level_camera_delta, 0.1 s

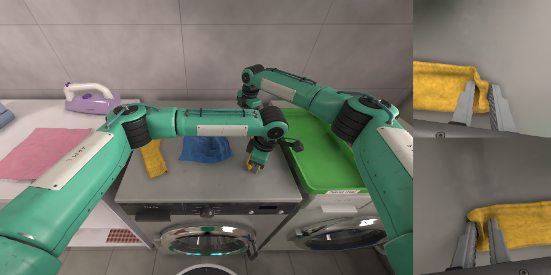R 181 497 631, 0 100 1, 43 1 -90, 15. L 175 497 346, 1 100 1, -47 1 -88, 19. Base. Head 0 45. Camera 511, 0 71 71, 100 0 0

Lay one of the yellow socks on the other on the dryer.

R504503493500500500492 L505504507499500501496 B500500500
